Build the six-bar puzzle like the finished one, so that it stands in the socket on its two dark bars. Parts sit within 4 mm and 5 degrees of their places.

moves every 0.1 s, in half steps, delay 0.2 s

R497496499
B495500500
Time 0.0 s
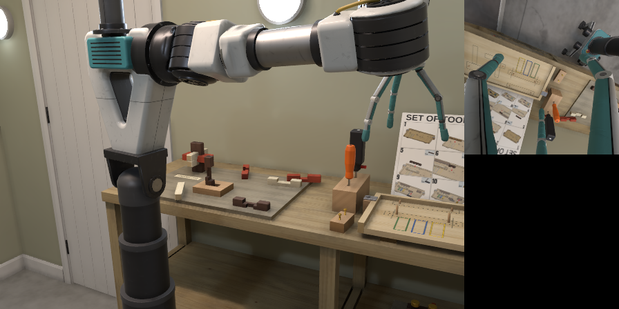C515 R593557489500600500422500562175t500404700i583548700m417548700e552502409

B482500500
B468500500
B462500500
B467500500
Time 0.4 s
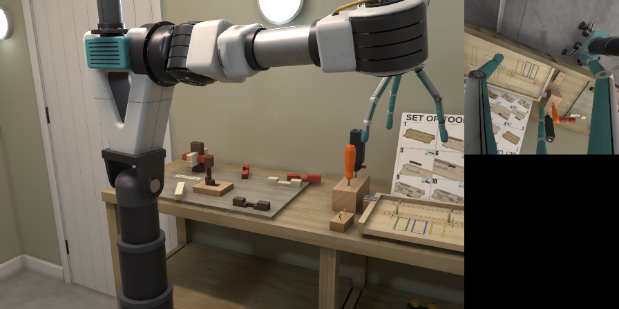C515 R590557485500600499422500562175t500404700i583548700m417548700e547502404

B482500500
R502502511
hold
hold
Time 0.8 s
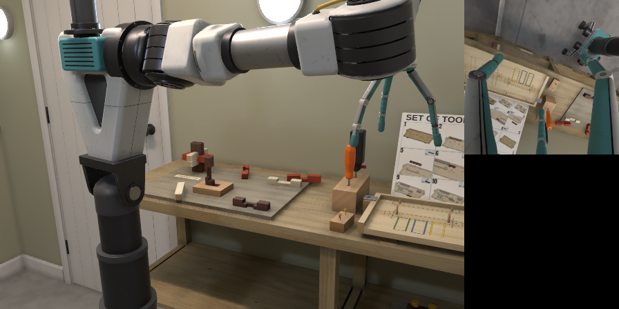C515 R583557477500600500422500562175t500404700i583548700m417548700e542502397

hold
hold
hold
hold
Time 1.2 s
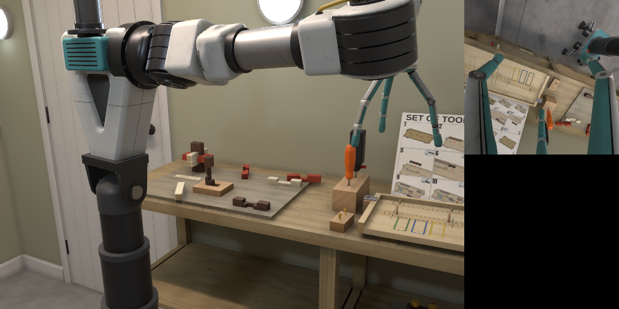C515 R584557478500600500422500562175t500404700i583548700m417548700e542502398

R484506512t500505500i496498500m504498500
R469518526500498500500t500510500i491495500m509495500
R446540554500496500500t500512500i490494500m510494500
R428558577500494500500t500511500i491495500m509495500
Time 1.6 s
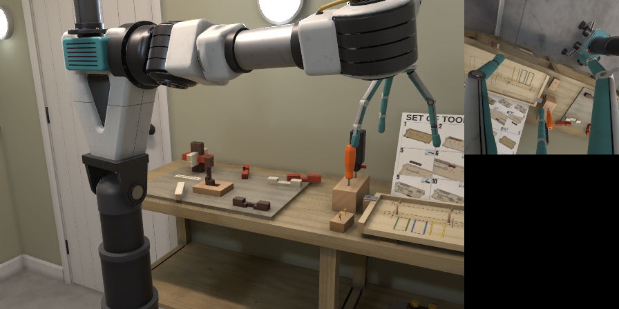C515 R582558479500600500422500562167t500410700i578545700m422545700e543502398

R412572594500494500500t500511500i491495500m509495500
R401578603500494500500t500511500i491495500m509495500
R399580607500494500500t500511500i491495500m509495500
R397580608500492500500t500511500i491494500m509494500
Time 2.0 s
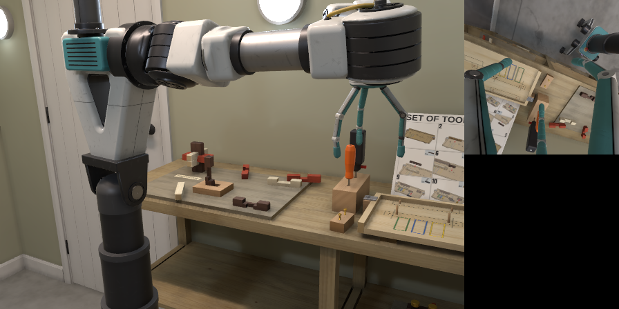C515 R570569493500600499420500560137t500426700i565538700m435538700e548506405

R397582608t500511500i491494500m509494500
R397582608503492501500t500511500i490494500m510495500
R399582607503492501500t500511500i490495500m510495500e535568603
R399582607503492501500t500511500i490495500m510495500e529572611
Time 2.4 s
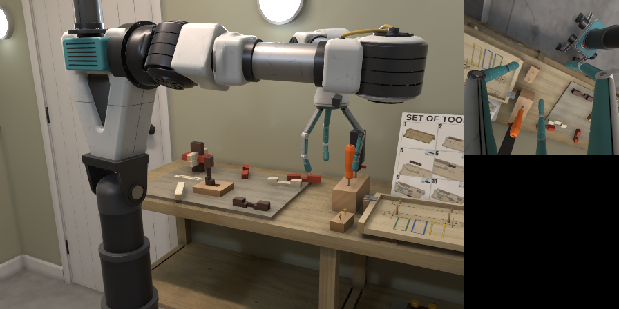C515 R553583511500600499417501556108t500441700i553530700m447530700e557517421

R399582607502494499500t500512500i490494500m510494500e521576618
R399582607500494500500t500512500i490494500m510494500
R401578603500494500500t500512500i490494500m510494500
R407574597500494500500t500512500i489494500m510494500
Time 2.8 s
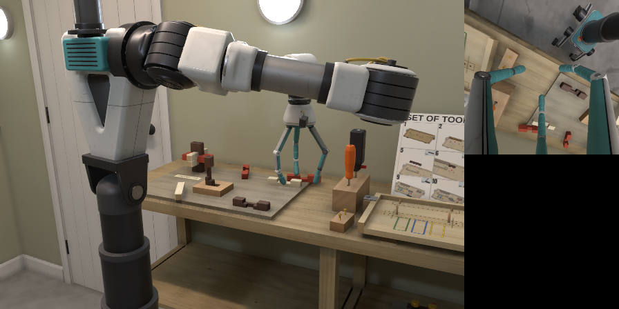C515 R537598529500600499415500553077t500457700i540523700m460523700e561530442

R423558578502494499500t500506500i489494500m511494500
R445542555t500506500i495497500m505497500
R468522529i496497500m505497500
R484510512t500507498i493496498m507496498
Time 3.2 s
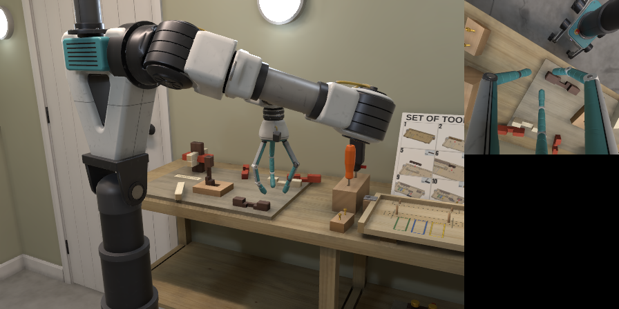C515 R524609544500600499413501550051t500469700i527516700m472516700e560542461

Rt500501500i498499500m502499500
Rt500499500
hold
Rt500499500
hold
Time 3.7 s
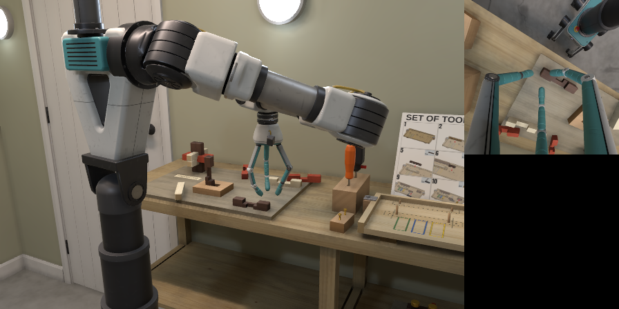C515 R522610545500600500413500550045t500471699i525514700m475515700e559543462

hold
hold
hold
R496494500
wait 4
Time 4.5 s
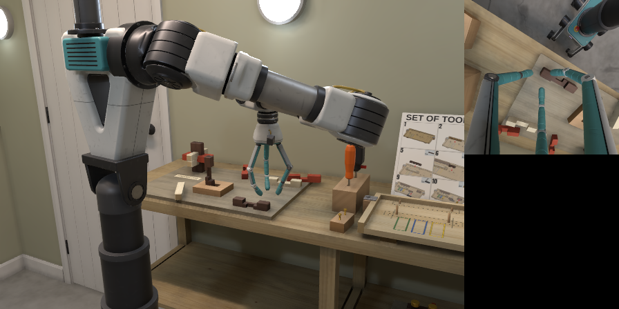C515 R522610546500600500413500550045t500471699i525514700m475515700e559543463

R495512496
R494526494
R494544494
R495552496
R496550498
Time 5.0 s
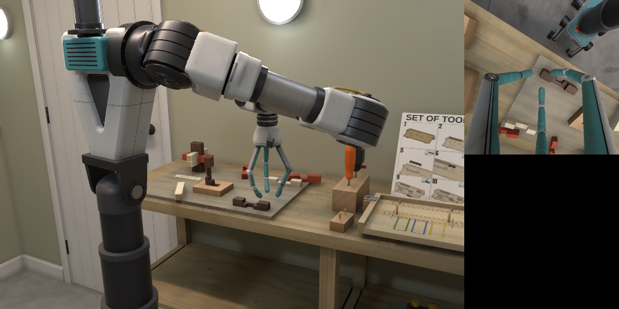C515 R522613545500600500413500550045t500471699i525514700m475515700e558545462

R496538498
R496522500
hold
hold
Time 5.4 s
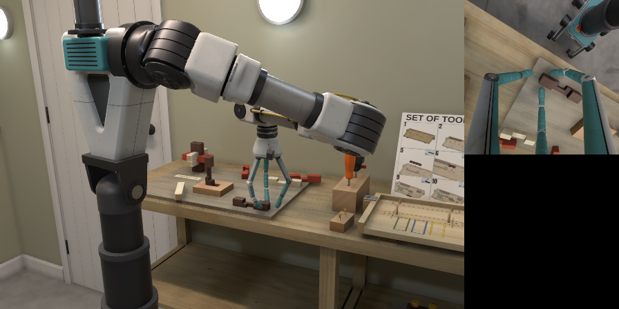C515 R522621545500600500413500550045t500471699i525514700m475515700e557548461

R497498499
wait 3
R497498499i497498501m503498501
hold
Rm503498501
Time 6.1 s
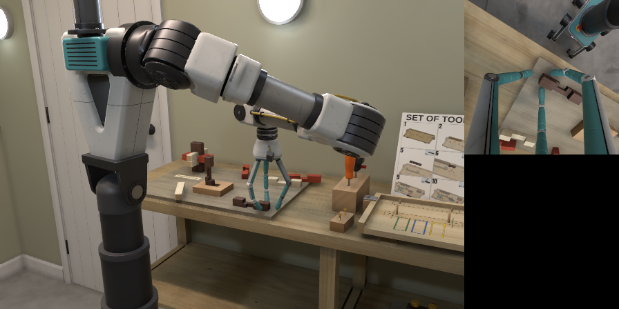C515 R522621545500600500413500550044t500471699i524514700m476514700e557548461

Ri497498501m503498501
Ri496498500m504498500
Ri496498500m505497500
Ri495497500m505497500
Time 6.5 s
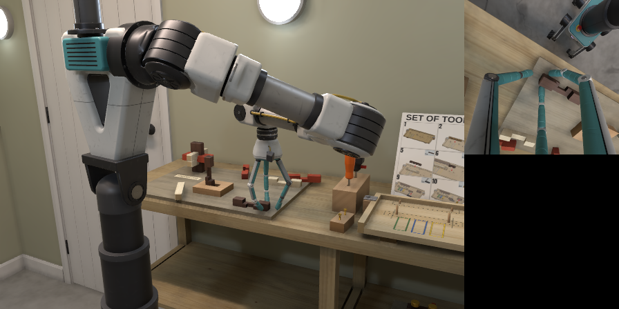C515 R522621545500600500413500550037t500471699i520511701m480512701e557548461

Ri495497500m505497500
Ri495497499m506497499
Ri494498499m506497498
Rm506498499
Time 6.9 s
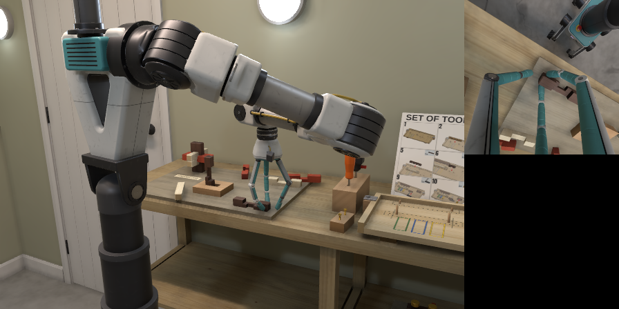C515 R522621545500600500413500550032t500471699i517508702m484508702e557548461

Rm505499499
hold
Rm506500499
R497494499i497500499m503500499
R496486500501500502500
R494470501
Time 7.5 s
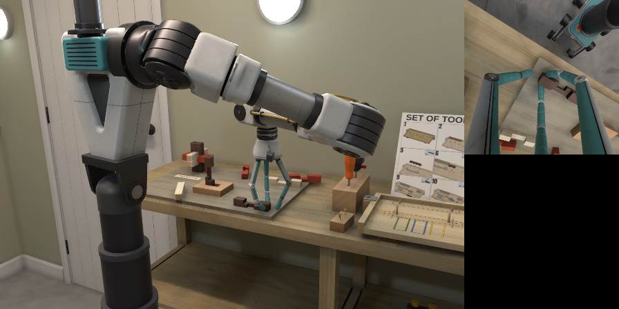C515 R522621545500600500413500550031t500471699i517508702m484508702e557548461

R492452502
R488434507
R482422509
R475414513
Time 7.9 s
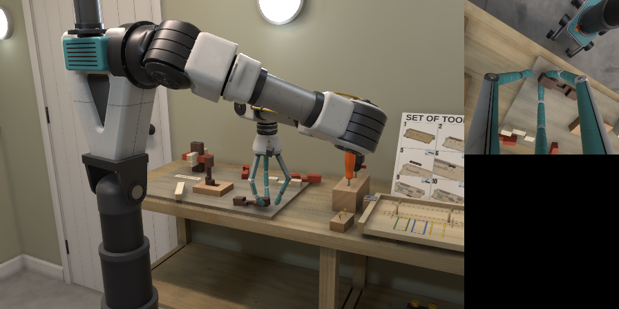C515 R521615545499600500413499550031t500471699i517508701m483508702e558546461

R472410515e511466533
R467410518e511464540
R464410522e511458548
R457418533e509448560
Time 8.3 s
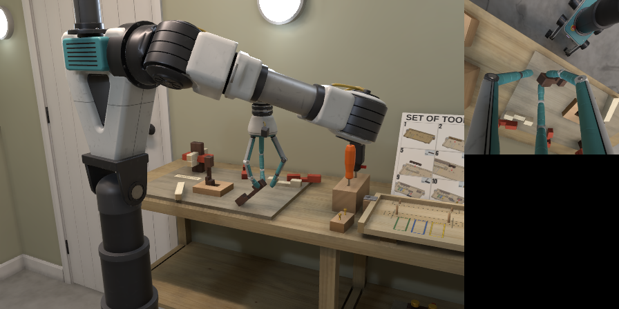C515 R517601548500600501413499550031t500471699i517508701m483508702e560541467

R453432553e505446577
R446452576500502500500e498440595
R439472599e484458611
R437486614
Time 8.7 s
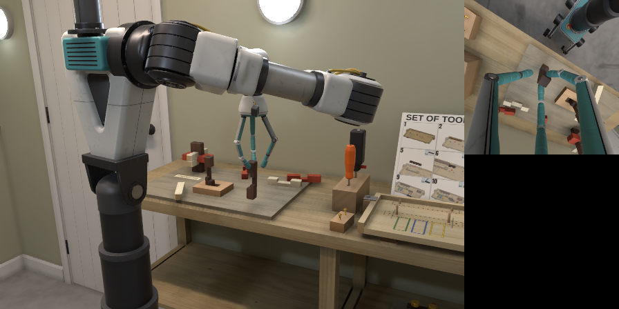C515 R510589555500600500413499550031t500471699i517508701m483508702e560532481

R432496622
R432500615
R437504600
R447508575
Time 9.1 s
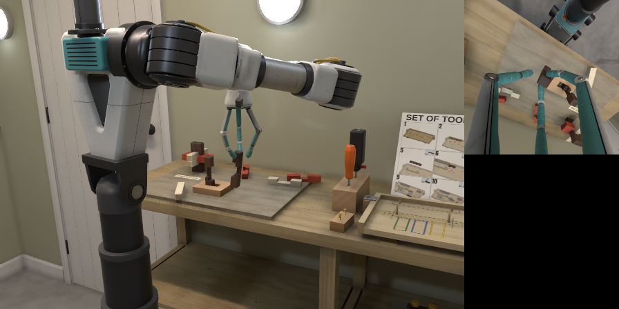C515 R500588575499600500414500551031t500471699i517508701m483508702e553530502

R459508549
R474508523
R486504508
hold
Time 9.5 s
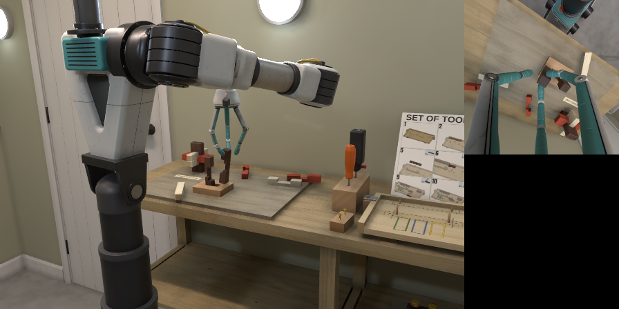C515 R492589585499600500414500551031t500471699i517508701m483508702e547531513

hold
hold
hold
hold
